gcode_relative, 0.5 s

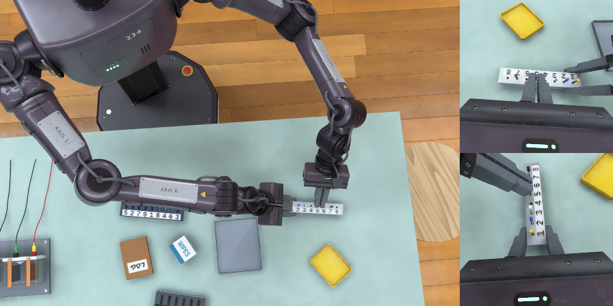R 620 199 20, 35 56 -75, 85 -53 0, 30. L 647 268 51, 58 -37 -72, -54 -84 0, 4. Base. Camera 585 13 1332, -14 8 -99, 48 87 1

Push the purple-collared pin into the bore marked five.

T1 G91 G1 X-0.3 Y-0.1 Z0.3 A0.0 B0.0 C0.0 S1.3
T2 G91 G1 X-0.4 Y0.3 Z-4.6 A0.3 B0.7 C-0.1 S0.4
